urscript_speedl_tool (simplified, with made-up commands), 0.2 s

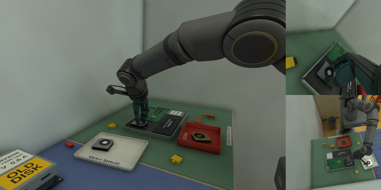R -4 254 604, -1 100 1, 41 0 91, 27, tips 13 19 104, 17 60 105, 4 57 104. Base. Camera 284, 1 26 97, 100 -2 0

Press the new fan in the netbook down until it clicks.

speedl(in_tool([0.000, 0.001, -0.064, 0.00, 0.00, 0.00]), a=5)
rq_move(203)
set_thumb([0.000, -0.006, 0.000])
set_index([0.000, 0.000, 0.000])
set_middle([0.000, 0.000, 0.000])
set_base([0.000, 0.000, 0.00])
